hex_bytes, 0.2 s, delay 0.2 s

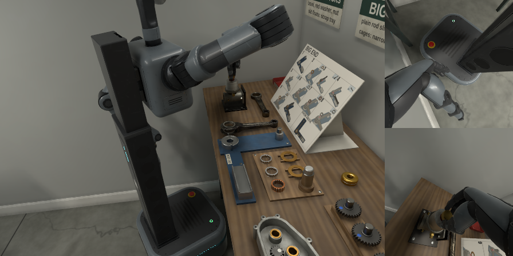R 127 480 1161, 1 100 0, 18 0 98, 24, tips 17 26 123, 25 67 124, 6 66 124, -14 42 56. L -389 1032 1172, -64 66 -40, -74 -67 8, 96, tips 17 13 122, 29 -106 123, 6 -107 125, -18 -107 121. Base. Camera 1501, -6 54 84, 99 12 0

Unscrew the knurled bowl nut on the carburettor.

7FF8017FA8068099B9AC98047C980280882C80180082F8017FF7F981A800800800800800800000800800800800800800800800800800800800800800800
